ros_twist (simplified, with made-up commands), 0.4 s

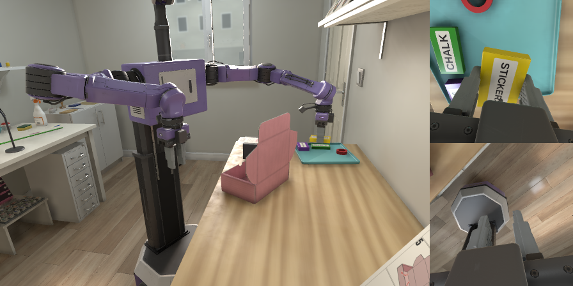R 385 -248 967, 0 0 -100, 1 -100 0, 32. L 589 413 908, 0 0 -100, 31 -95 0, 54. Base. Camera 1029 -730 1305, -66 68 -33, 73 68 -5

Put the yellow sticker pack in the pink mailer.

right_twist: {linear: {x: 0.000, y: 0.000, z: 0.000}, angular: {x: 0.00, y: 0.00, z: 0.00}}
right_gripper: {position: 0.032}
left_twist: {linear: {x: -0.077, y: -0.189, z: 0.028}, angular: {x: -0.01, y: -0.01, z: -0.16}}
left_gripper: {position: 0.051}
cmd_vel: {linear: {x: 0.000, y: 0.000}, angular: {z: 0.000}}
